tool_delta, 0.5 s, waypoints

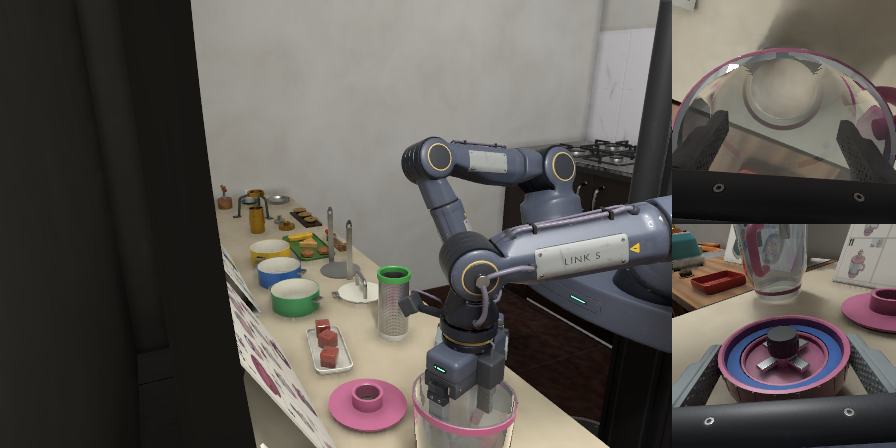R 233 528 802, -33 14 -93, -94 0 33, 103. L 156 458 548, 0 100 0, 74 0 67, 93. Base. Camera 572, -1 31 95, 100 3 0

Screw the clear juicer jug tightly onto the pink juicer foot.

R500501499500499500491 L538562460501500467503 B500500500
